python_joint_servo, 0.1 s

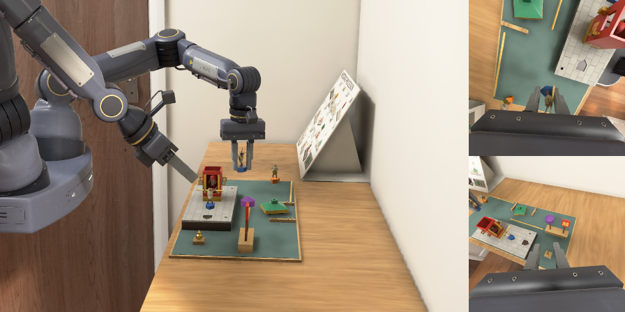R joints 39 15 29 131 138 4 -2, 461 -215 165, 64 29 -71, 42 -91 0, 26. L joints 26 65 58 81 108 -80 -33, 554 160 81, -1 0 -100, -98 -21 0, 25. Torso joints 522. Base. Camera 627 -1510 550, -5 96 -26, 100 6 1
right.servo_j([0.673, 0.270, 0.506, 2.282, 2.414, 0.078, -0.043])
right.gripper.move(0.026)
left.servo_j([0.451, 1.134, 1.008, 1.407, 1.877, -1.392, -0.572])
left.gripper.move(0.025)
torso.move(0.522)
base.move(0.000, 0.000, 0.000)

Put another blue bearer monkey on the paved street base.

left.servo_j([0.458, 1.135, 1.022, 1.435, 1.867, -1.388, -0.712])
left.gripper.move(0.023)
